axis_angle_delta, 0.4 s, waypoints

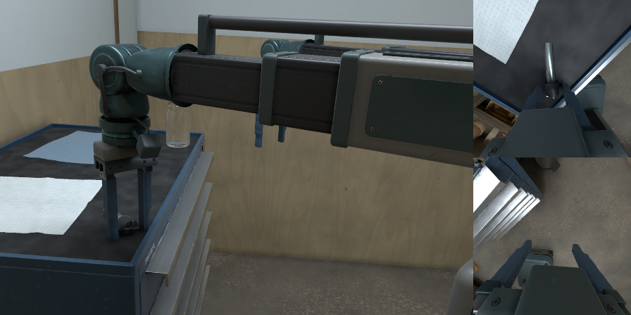R 793 -170 974, 0 0 -100, 0 -100 0, 80. L 574 369 974, 0 0 -100, -1 -100 0, 40. Camera 68 616 1276, 70 -64 -32, -66 -75 5

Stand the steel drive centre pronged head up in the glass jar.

right position: 0.0 0.0 0.0; rotation: 0.22 -0.97 0.13 0.1
left position: 0.0 -0.1 0.0; gripper: 0.0
